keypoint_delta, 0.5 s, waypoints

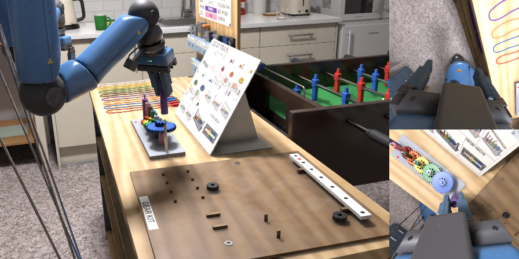R -93 329 1246, 15 94 30, 90 0 -44, 19. L -516 370 1760, 0 100 0, 95 0 -32, 94. Base. Camera 524, -1 34 94, 100 3 0

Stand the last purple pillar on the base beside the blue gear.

R502563499515499493481500510 L500500500 B500500500
